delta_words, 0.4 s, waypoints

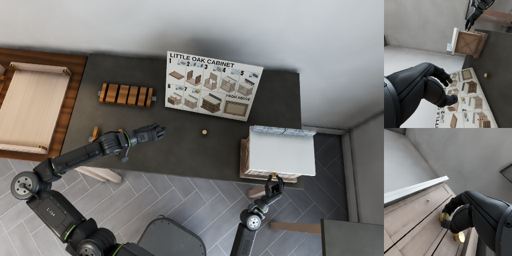R 357 1094 164, 10 -1 100, 96 -26 -10, 13, tips 10 27 104, 20 51 105, 7 53 105, -8 36 47, -19 35 42. L -127 966 331, 34 71 62, -93 35 11, 28, tips 13 -19 104, 20 -59 105, 5 -60 106, -8 -34 55, -18 -33 50. Base. Camera 2087, 1 94 33, 100 -1 0

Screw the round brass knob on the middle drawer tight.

R up 1 away 1 tipaway 0 open 3t498498500i500502500m496502500r500500500l501499501 L left 1t500501500m500499500r500499500l501500499 B500500500
